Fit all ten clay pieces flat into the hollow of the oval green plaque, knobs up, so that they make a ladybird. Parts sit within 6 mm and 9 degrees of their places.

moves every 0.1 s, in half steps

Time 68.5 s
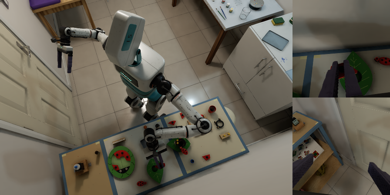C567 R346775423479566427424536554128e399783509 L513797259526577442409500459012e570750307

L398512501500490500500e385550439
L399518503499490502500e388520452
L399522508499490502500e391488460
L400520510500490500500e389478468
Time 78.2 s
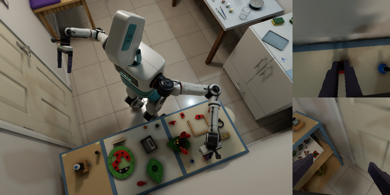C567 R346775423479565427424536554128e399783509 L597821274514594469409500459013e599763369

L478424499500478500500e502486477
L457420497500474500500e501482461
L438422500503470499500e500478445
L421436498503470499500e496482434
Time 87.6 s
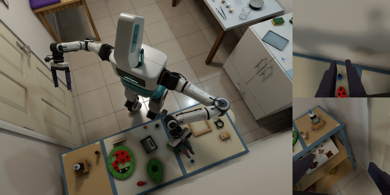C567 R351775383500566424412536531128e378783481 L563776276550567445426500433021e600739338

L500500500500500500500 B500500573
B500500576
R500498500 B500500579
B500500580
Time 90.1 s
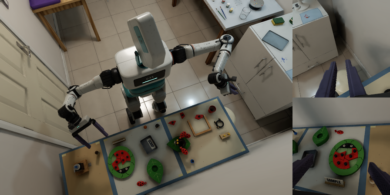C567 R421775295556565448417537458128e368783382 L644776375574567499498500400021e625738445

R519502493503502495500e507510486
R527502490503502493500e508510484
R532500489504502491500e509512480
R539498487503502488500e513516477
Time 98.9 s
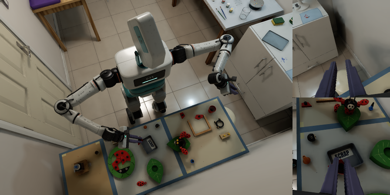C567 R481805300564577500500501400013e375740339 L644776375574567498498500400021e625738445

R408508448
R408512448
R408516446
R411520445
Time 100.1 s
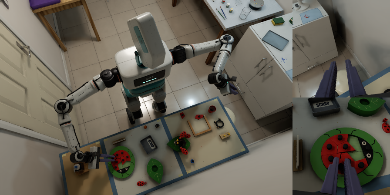C567 R436819274564577501501500400013e373745342 L644776375574567499498500400021e625738445

R500500500
hold
hold
hold
R499508502
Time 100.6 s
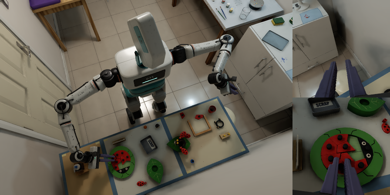C567 R436819274564577500501500400013e373745342 L644776375574567499498500400021e625738445

R499516502
R499516502
R501512503
R500510500
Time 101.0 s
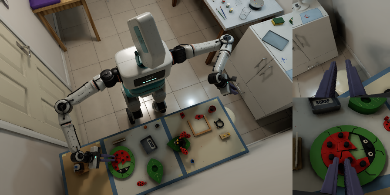C567 R436822274564577500501500400013e373745342 L644776375574567499498500400021e625738445

R500510500
R500508500
R498504499
R498504499
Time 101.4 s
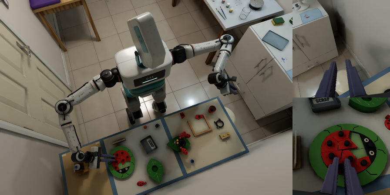C567 R436824274564577500501500400013e373746341 L644776375574567499498500400021e625738445

R500504500
hold
hold
R500500500500500500510
R500500500500500500508
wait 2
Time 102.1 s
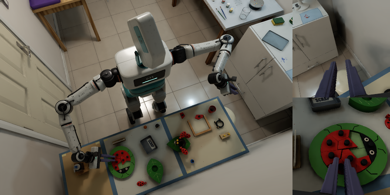C567 R436825274564577500501500400013e373746341 L644776375574567499498500400021e625738445

hold
hold
R500498500
R500484500
R504468502
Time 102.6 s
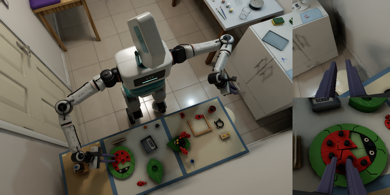C567 R436823274564577500501500400021e373746342 L644776375574567499498500400021e625738445

R522460515501498498500
R545462530501496498500
R565474544501494498500
R581482554500494496500
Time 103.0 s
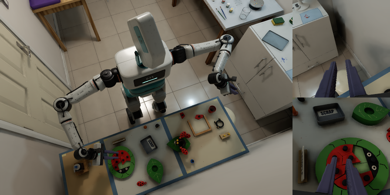C567 R445815280565576502504500400021e371745344 L644776375574567499498500400021e625738445

R585490558501494494500
R585496560501494494500
R585498558500494496500
R585496558500494496500e512492484 Le500502500
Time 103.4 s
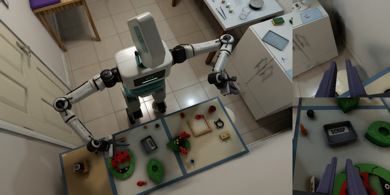C567 R465814293567574505508500400021e371745344 L644776375574567499498500400021e625738445

R585496558501494494500e517490477
R585496558501494494500
R585498560502494496500
R585498558502494496500
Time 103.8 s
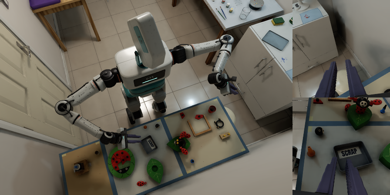C567 R484813306570571509512500401021e376743338 L644776375574567499498500400021e625739444

R585498558501494494500
R585498558501494494500e546488455
R585496558500494496500e560480449
R585496558500494496500e569480448
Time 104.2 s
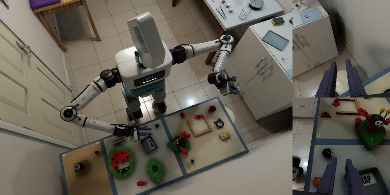C567 R503813319571569512517500401021e386740328 L644776375574567499498500400021e625739444

R585498558503494495500e575478449
R584498557502494496500e587472451
R585496558500496496500e589482456
R585498558501496494500e586500463
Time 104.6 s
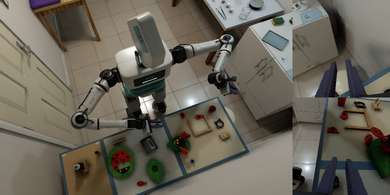C567 R522812332573567516522500402021e406735317 L644776375574567499498500400021e625738444

R585498558503494495500
R583498554502494496500
R567498545502496496500
R549496532
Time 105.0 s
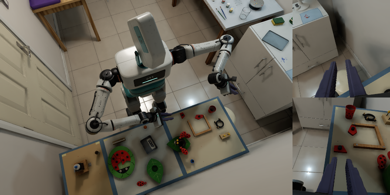C567 R540812345574564520526500403021e423742311 L644776375574567499498500400021e625739444

R525498516499500497500
hold
R501500498
Re504492500
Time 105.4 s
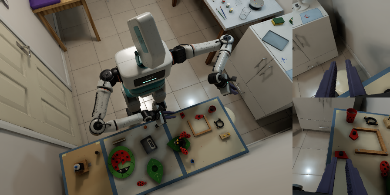C567 R544812347575563520526500403021e426745311 L644776375574567499498500400021e625739445

hold
hold
hold
hold
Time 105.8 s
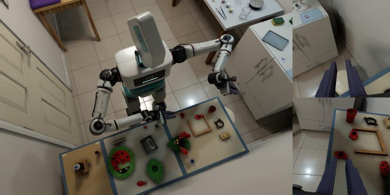C567 R544812347575563520526500403021e426744311 L644776375574567499498500400021e625738445

R527506508500500500535
R559514517
R577528521
R577540521e580544504
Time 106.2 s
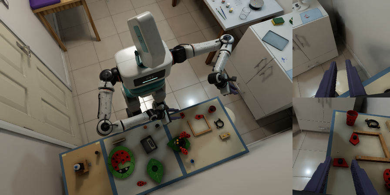C567 R554815350574564520526500404056e437750310 L644776375574567499498500400021e625738445

R555544515e558542508
R530546507
R512538503
R502528501
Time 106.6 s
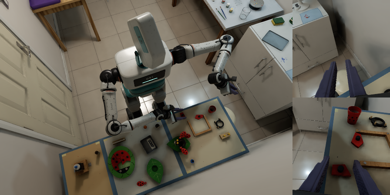C567 R563825352575563520526500404056e446759312 L644776375574567499498500400021e625739445

R499514497
hold
R500502500
hold
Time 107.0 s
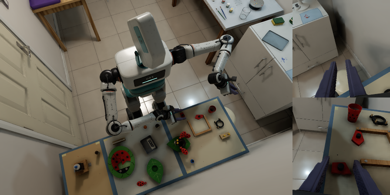C567 R563827352575563520526500403056e446760312 L644776375574567499498500400021e625739445

R500500500500500500460
R500498500500500500460
R500498500500500500460
R500500500
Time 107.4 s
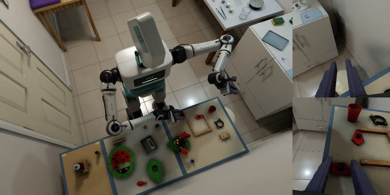C567 R563827352575563520526500403032e446760312 L644776375574567499498500400021e625739445

R500500500500500500460
R500500500500500500478
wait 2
R500498500
R500484500500502500500
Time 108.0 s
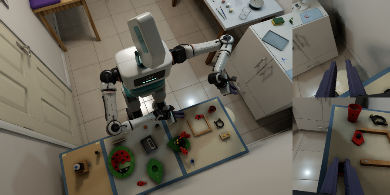C567 R563826352575563520526500403013e446760312 L644776375574567499498500400021e625739445

R498468499500508500500
R492460494500518500500
R484456488500526500500e475518501
R474456475500532500500
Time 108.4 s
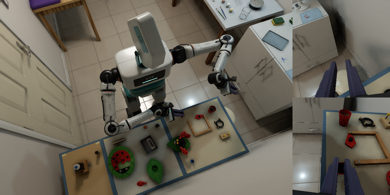C567 R560817350577563508511500401013e442763312 L644776375574567498498500400021e625739445

R464460468500536500500
R456468462500540500500
R453474458500540500500
R451480459500538500500e476512504
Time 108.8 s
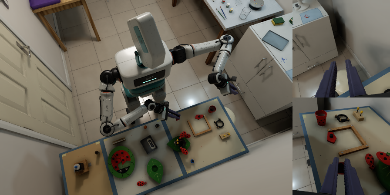C567 R550810341576563485481500402013e435767313 L644776375574567499498500400021e625739445

R451486459500538500500e481508502
R449488458500540500500e487512505
R449488458500538500500e490512506
R449490458500538500500e494508504
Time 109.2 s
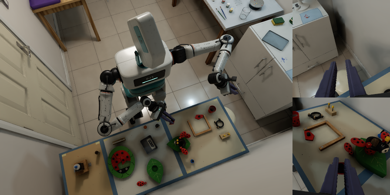C567 R538807332569563464453501412013e431769314 L644776375574567498498500400021e625738445

R450492456499540502500
R450492456499540502500
R447494457500538500500
R446496459500538500500
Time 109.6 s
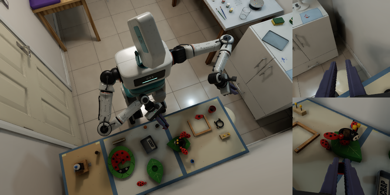C567 R527805322555563445429501430013e430772315 L644776375574567499498500400021e625739445

R446496459499538502500e509490495
R449496458499538502500e513464486
R447496457499540502500e514456484
R444498458500540500500e512456488
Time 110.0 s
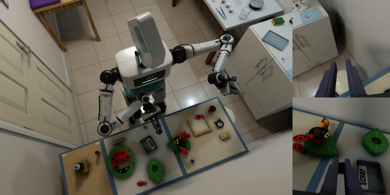C567 R515804313536563431411500454013e432766313 L644776375574567499498500400021e625739445

R446500459500538500500e510454489
R447500457499538502500e509458491
R446498459501540503500e509456491
R446500459502540501500e503458493
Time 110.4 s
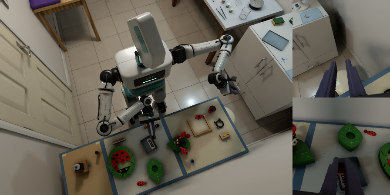C567 R504804305516563424402500479013e433756311 L644776375574567499498500400021e625739445

R446500459500538500500e500460496
R446502459500538500500e502454496
R446502459500538500500e504454497
R445502461500538500500e501460498 Le499498502
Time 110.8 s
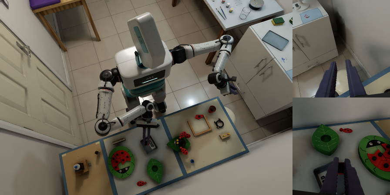C567 R491805294491563423401500512013e433747310 L644776375574567499498500400021e625739445

R445504461500538500500e497462501
R445504461500538500500e502462501 Le499494502
R447506462502540501500e505464503
R447506462502540501500e507460503
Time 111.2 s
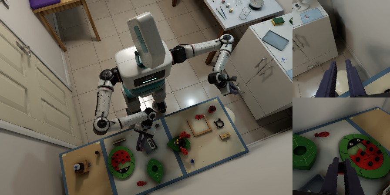C567 R478806285468563430409500542013e433738310 L644776375574567499498500400021e625738445

R447508462500538500500e505466504
R448508460500536500500e503476504
R447510462500538500500e496496500
R447510462500538500500e492510498
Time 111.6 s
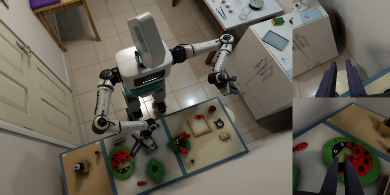C567 R466808277448563442425500567013e433733311 L644776375574567499498500400021e625738445

R447512462500538500500
R449514463500538500500
R449514463498536499500
R448516464497536501500
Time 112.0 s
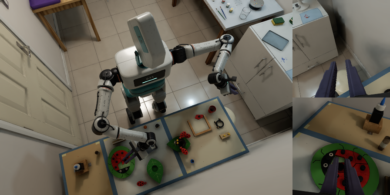C567 R455811268434563460448500586013e432737310 L644776375574567498498500400021e625738445

R452520466499536502500
R461522470500532500500
R469522477498526499500
R481524484498518499500
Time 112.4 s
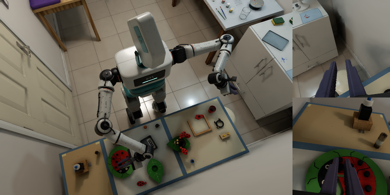C567 R446816262426563477470500595013e435743310 L644776375574567498498500400021e625738445

R492526494500510500500
R498514499500504500500
R500504500
hold
hold
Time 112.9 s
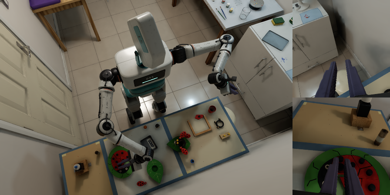C567 R446819262425563479473500596013e436746310 L644776375574567499498500400021e625738445

R501508498
R499518497
R498518499
R500512500
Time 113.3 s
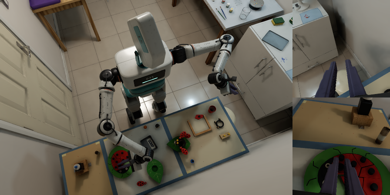C567 R446822261425563479473500596013e437748310 L644776375574567499498500400021e625738445

R500510500
R500510500
R498508499
R496504500500502500500
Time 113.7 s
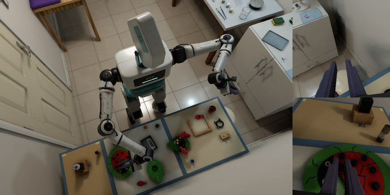C567 R446824261425563479473500596013e437749310 L644776375574567499498500400021e625738445

R496502500
R498504499
hold
hold
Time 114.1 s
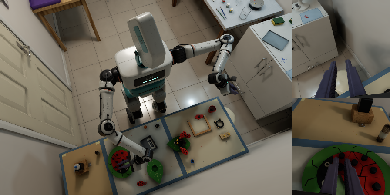C567 R445824261425563480474500596013e437749310 L644776375574567499498500400021e625738445

hold
R500500500500500500510
R500500500500500500508
hold
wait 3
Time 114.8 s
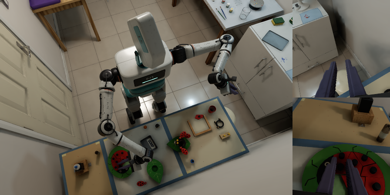C567 R445824261425563480474500596021e437749310 L644776375574567499498500400021e625738445

R500490500
R500474500
R508464506500492500500
R520464514500480500500
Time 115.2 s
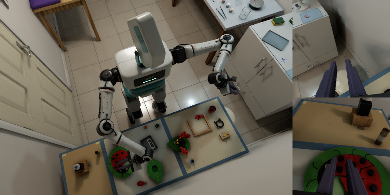C567 R445821261425563479473500596021e436746310 L644776375574567499498500400021e625738445

R534470521500472500500
R546480528500468500500
R553488534500464500500
R556492535499462502500e513476502
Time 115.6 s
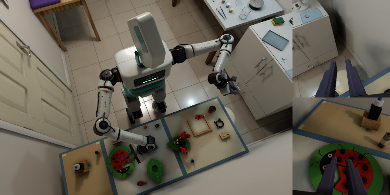C567 R455815268434563460448500585021e433741310 L644776375574567499498500400021e625738445

R557494534499464502500e517478501
R559496534502464501500e515492501
R558498536502464501500e515492501
R556500535500464500500
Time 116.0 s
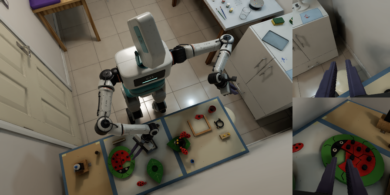C567 R468814276448563442426500567021e437737310 L644776375574567499498500400021e625738445

R556500535500464500500
R556500535502462501500
R556498535500462500500
R558500536500464500500
